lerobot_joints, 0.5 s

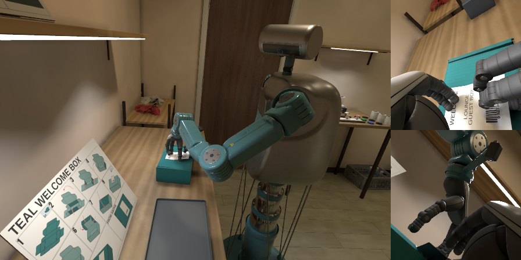R joints 7 7 -61 96 -95 -54 95, 426 36 100, 88 12 -47, 46 7 88, 18, tips 15 29 124, 21 61 125, 5 62 125. L joints 54 28 -60 100 49 -73 13, 480 69 94, -8 8 -99, -70 71 11, 73, tips 15 -3 124, 22 -93 125, 5 -89 125. Torso joints 376. Base. Camera 245 977 611, 15 -92 -38, -98 -19 7
{"right_j1.pos": 6.9, "right_j2.pos": 7.0, "right_j3.pos": -61.3, "right_j4.pos": 95.8, "right_j5.pos": -95.1, "right_j6.pos": -54.1, "right_j7.pos": 95.3, "right_grip.pos": 18, "right_thumb_x.pos": 15.4, "right_thumb_y.pos": 28.9, "right_thumb_z.pos": 124.5, "right_index_x.pos": 21.5, "right_index_y.pos": 61.4, "right_index_z.pos": 125.0, "right_middle_x.pos": 4.6, "right_middle_y.pos": 61.7, "right_middle_z.pos": 125.0, "left_j1.pos": 53.8, "left_j2.pos": 27.9, "left_j3.pos": -59.7, "left_j4.pos": 99.7, "left_j5.pos": 49.1, "left_j6.pos": -72.6, "left_j7.pos": 13.0, "left_grip.pos": 76, "left_thumb_x.pos": 14.8, "left_thumb_y.pos": -2.8, "left_thumb_z.pos": 124.3, "left_index_x.pos": 21.9, "left_index_y.pos": -92.8, "left_index_z.pos": 125.3, "left_middle_x.pos": 4.6, "left_middle_y.pos": -88.8, "left_middle_z.pos": 124.9, "t1.pos": 376.1, "forward.pos": 0.0, "left.pos": 0.0, "turn_left.pos": 0.0}

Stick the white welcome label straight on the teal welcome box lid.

{"right_j1.pos": 5.3, "right_j2.pos": 7.7, "right_j3.pos": -62.1, "right_j4.pos": 97.4, "right_j5.pos": -95.6, "right_j6.pos": -54.8, "right_j7.pos": 94.7, "right_grip.pos": 16, "right_thumb_x.pos": 14.4, "right_thumb_y.pos": 31.4, "right_thumb_z.pos": 123.8, "right_index_x.pos": 21.4, "right_index_y.pos": 61.6, "right_index_z.pos": 125.0, "right_middle_x.pos": 4.6, "right_middle_y.pos": 61.9, "right_middle_z.pos": 125.0, "left_j1.pos": 53.9, "left_j2.pos": 27.3, "left_j3.pos": -60.2, "left_j4.pos": 97.9, "left_j5.pos": 49.5, "left_j6.pos": -73.0, "left_j7.pos": 12.4, "left_grip.pos": 81, "left_thumb_x.pos": 15.0, "left_thumb_y.pos": -3.0, "left_thumb_z.pos": 124.3, "left_index_x.pos": 20.6, "left_index_y.pos": -90.6, "left_index_z.pos": 125.3, "left_middle_x.pos": 3.6, "left_middle_y.pos": -99.2, "left_middle_z.pos": 126.8, "t1.pos": 375.7, "forward.pos": -0.1, "left.pos": 0.1, "turn_left.pos": 0.0}
